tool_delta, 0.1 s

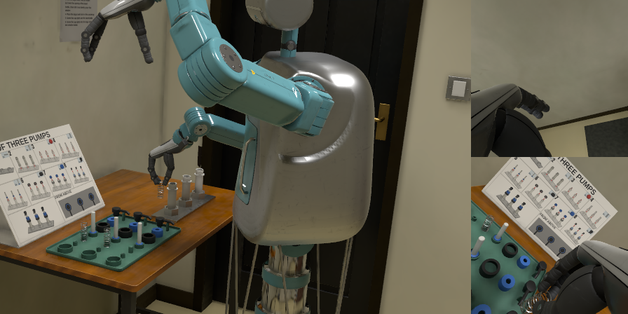R -187 594 1881, 0 100 -1, -92 0 39, 11, tips 14 32 124, 21 58 125, 4 59 125. L -221 156 1294, 0 100 0, 99 0 11, 96, tips 15 12 123, 21 -106 124, 4 -106 125. Base. Camera 761, 2 26 97, 100 -7 0

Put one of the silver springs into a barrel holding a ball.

R444505494500500500489t501510497i499493498m500498499 L500500500 B500500500
